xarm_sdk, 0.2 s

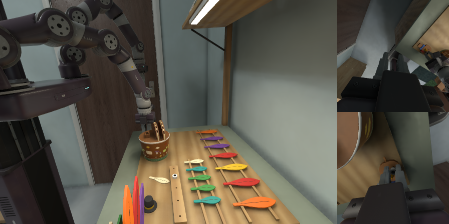R 374 159 53, 0 0 -100, -98 20 0, 16. L 345 414 290, 1 0 -100, 39 -92 0, 24. Base. Camera 474 -621 413, 2 96 -30, 100 -5 -6
right.set_servo_cartesian([374.1, 159.4, 53.0, 179.9, -0.2, -101.5])
right.set_gripper_position(143)
left.set_servo_cartesian([345.1, 413.9, 290.2, 179.9, -0.6, 23.1])
left.set_gripper_position(216)
base.move(0.0, 0.0, 0.0)

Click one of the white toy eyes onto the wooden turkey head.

right.set_servo_cartesian([373.2, 159.0, 51.0, 179.8, -0.3, -100.7])
right.set_gripper_position(0)
left.set_servo_cartesian([345.2, 413.7, 290.3, 179.9, -0.6, 23.1])
base.move(0.0, 0.2, 0.0)
